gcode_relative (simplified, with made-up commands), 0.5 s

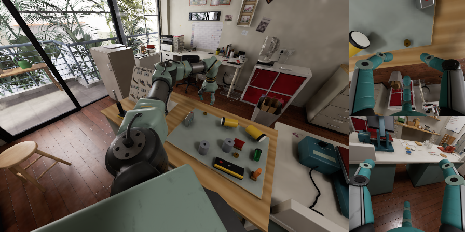R 271 -544 204, 95 10 -29, 2 -97 -25, 142, tips 0 -82 147, 71 41 147, -71 41 147. L 537 599 158, 18 9 -98, -76 64 -8, 68, tips 0 41 146, 37 -21 146, -36 -21 147. Base. Head 66 41. Camera 58 77 596, 30 69 -66, 92 -40 0

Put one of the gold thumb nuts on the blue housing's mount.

T2 G91 G1 X-2.1 Y0.5 Z-76.2 A-0.2 B-0.3 C-0.1 S43.9
T2 M100 (thumb) 0.0 -8.2 0.1
T2 M100 (index) -6.6 4.1 -0.8
T2 M100 (middle) 7.1 4.5 -0.8
